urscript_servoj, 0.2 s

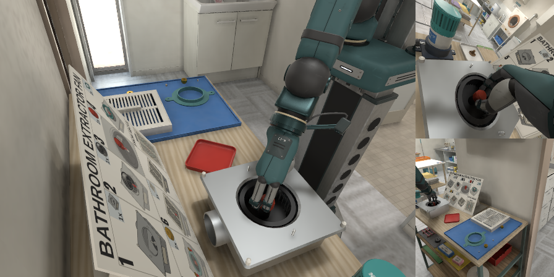R joints -31 42 105 -5 3, 565 320 81, 0 3 -100, 88 48 2, 21, tips 13 28 124, 21 65 125, 4 63 124. Torso joints 713. Base. Camera 837 544 496, -38 -67 -64, -89 45 5
servoj([-0.5364, 0.7333, 1.8312, -0.0876, 0.0441])
rq_move(200)
set_thumb([0.013, 0.028, 0.124])
set_index([0.021, 0.065, 0.125])
set_middle([0.004, 0.063, 0.124])
set_torso([0.713])
set_base([0.000, 0.000, 0.0000])

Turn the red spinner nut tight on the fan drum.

servoj([-0.5123, 0.7329, 1.8844, -0.1717, 0.5118])
rq_move(239)
set_thumb([0.017, 0.039, 0.122])
set_index([0.021, 0.057, 0.123])
set_middle([0.005, 0.062, 0.124])
set_base([0.000, 0.000, -0.0001])
